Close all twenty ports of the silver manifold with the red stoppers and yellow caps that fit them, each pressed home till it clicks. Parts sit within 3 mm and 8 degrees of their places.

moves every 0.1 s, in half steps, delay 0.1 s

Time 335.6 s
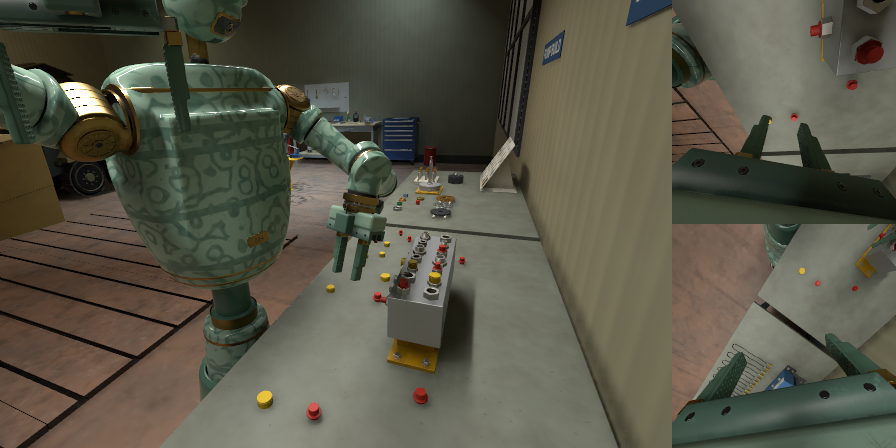C520 R449507327500600500588500547110e380473328 L499586399479595478571500430040e525554479

L424562448495492503500e436550463
L427564449495492503500
L428566449495492503500
L428566449495492503500
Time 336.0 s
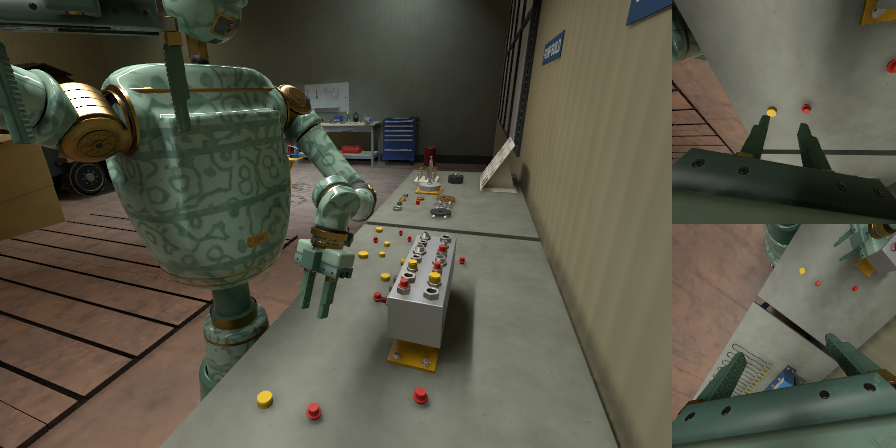C520 R449507327500600500588500547110e380473328 L483600388478594474575500433040e512565471

L427566449495492503500
L429566450495492503500
L437566457495494503500
L445562463495494503500
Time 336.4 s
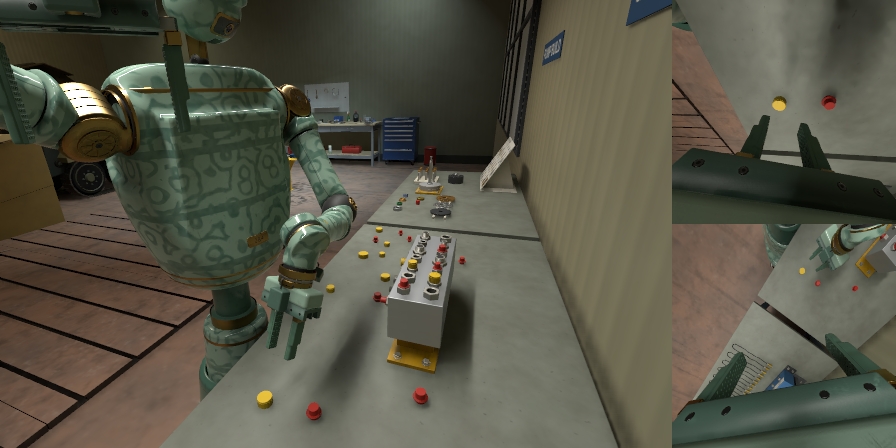C520 R449507327500600500588500547110e380473328 L467613377476593471578500437040e498571463

L464552474
L480542487496496501500
L493526496
hold
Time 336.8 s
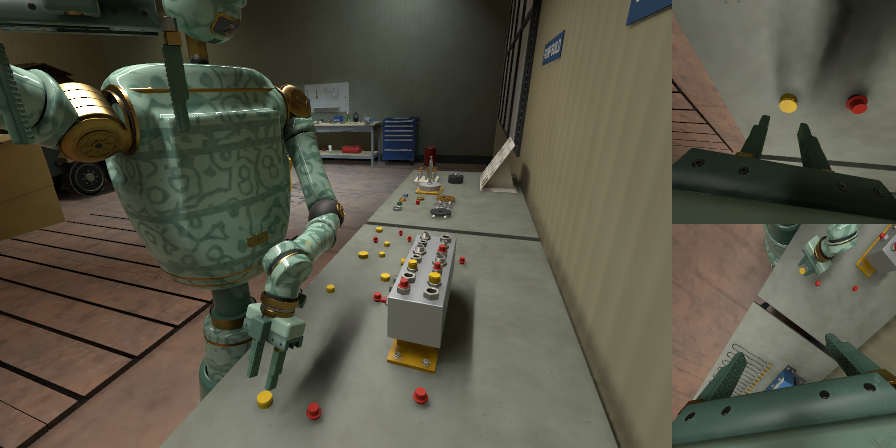C520 R449507327500600500588500547110e380473328 L460624372476591468580500440040e489572460

hold
hold
L504518499
L505534497
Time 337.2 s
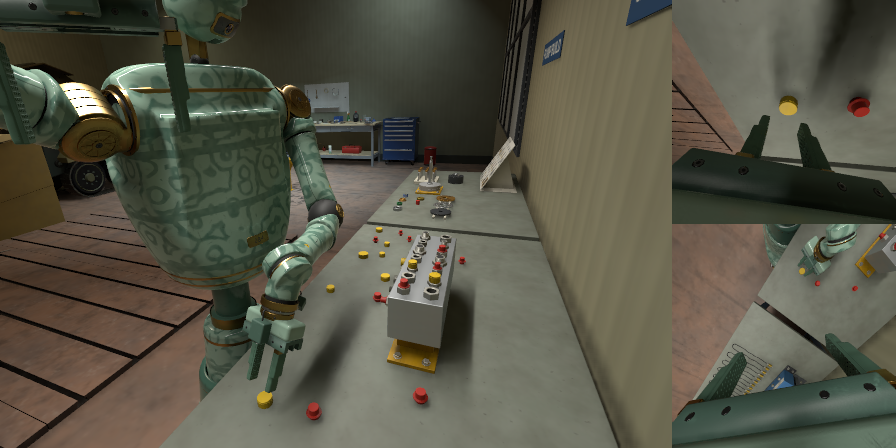C520 R449507327500600500588500547110e380473328 L460624372476591467580500440040e489573460

L504538499
L502530499
L500522500
L498514501
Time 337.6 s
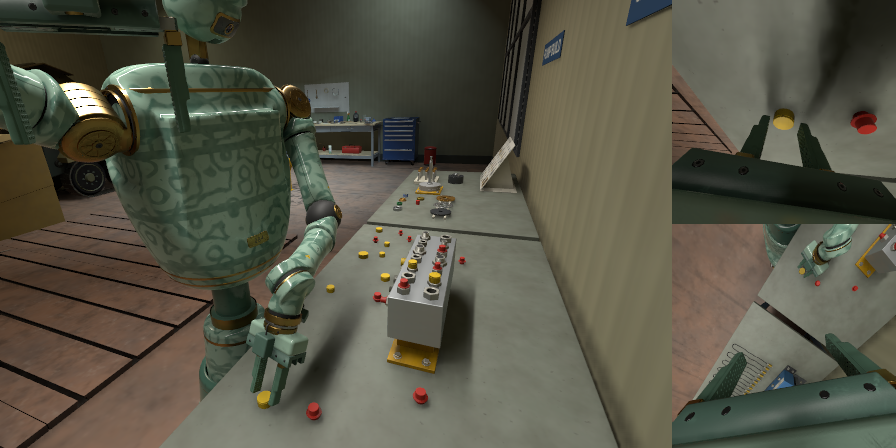C520 R449507327500600500588500547110e380473328 L461632371476591467580500440040e488573460

hold
L500502500
L500502500500500500460
L501500502
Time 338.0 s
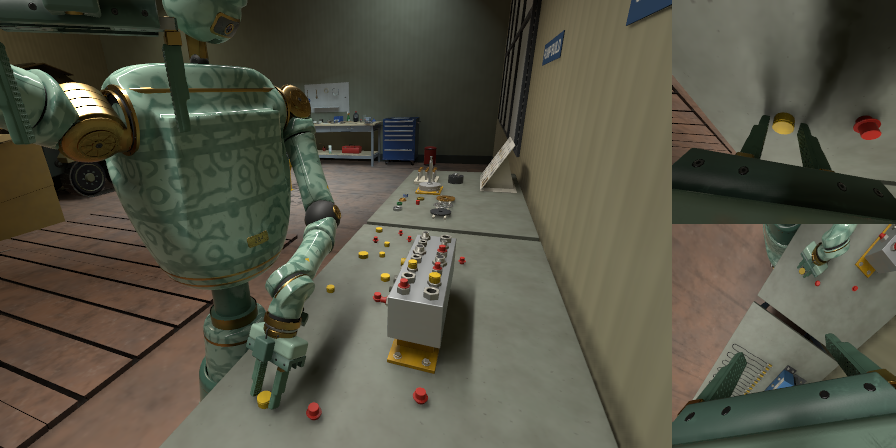C520 R449507327500600500588500547110e380473328 L461633371476591467580500440037e487573460

hold
hold
L500496500
L500484500
L502466499
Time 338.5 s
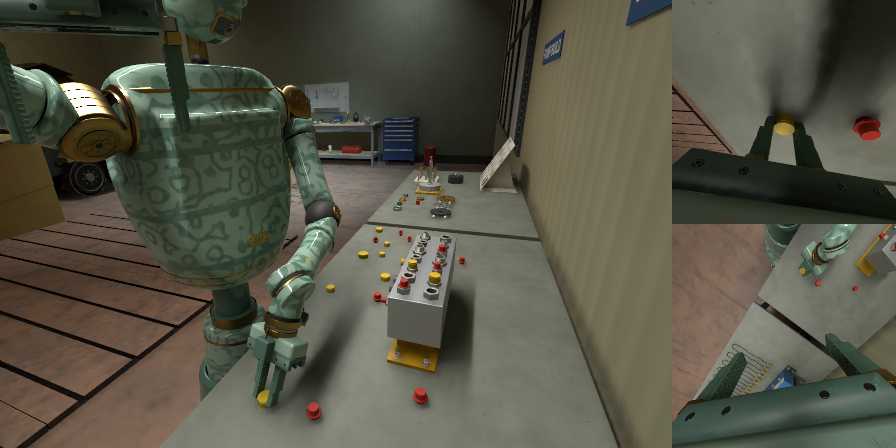C520 R449507327500600500588500547110e380473328 L461633371476591467580500440027e487573460

L512444499499500498500
L527428499497500495500
L549424504495498489500
L568428515492498486500
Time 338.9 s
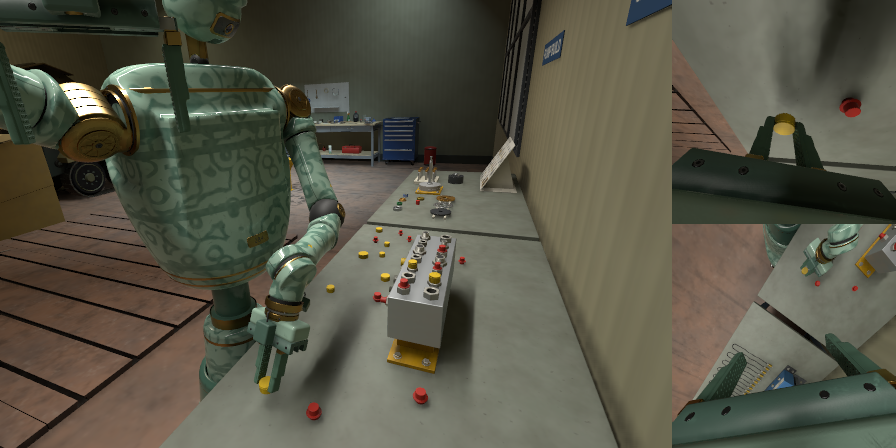C520 R449507327500600500588500547110e380473328 L463623371477591466580497440027e491572460

L581440534491498482500
L586456552490496478500
L583470565487496474500e540506580
L578480575484496471500
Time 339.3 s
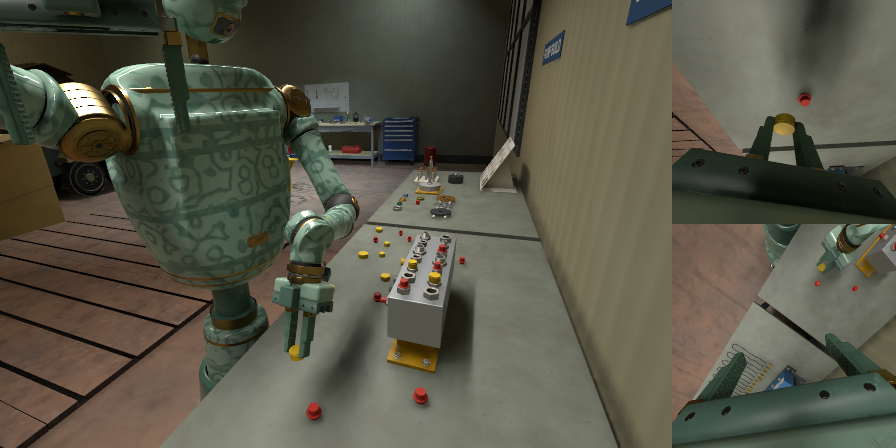C520 R449507327500600500588500547110e380473328 L479610377490591459580483442027e501571469

L570488579484494469500
L565494580483494467500
L556498578483494467500
L547500577483494465500
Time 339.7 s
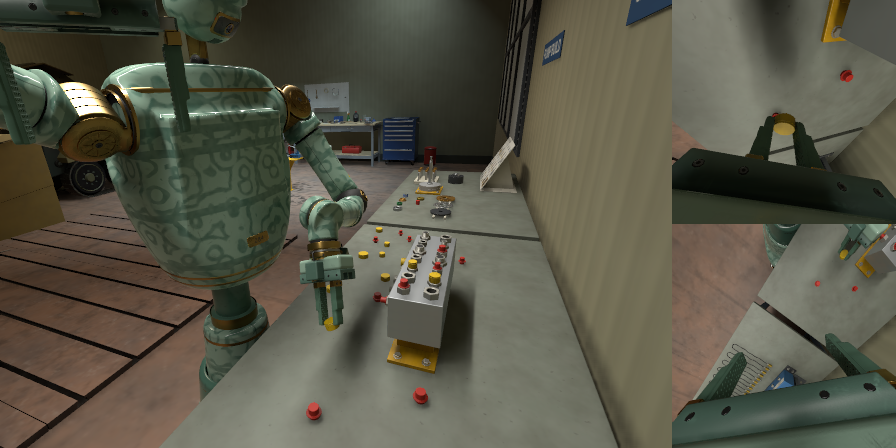C520 R449507327500600500588500547110e380473328 L494606393510585449576460449027e507572490

L540500574483494465500
L535502571481494466500
L532502568481494468500
L530504567483494467500
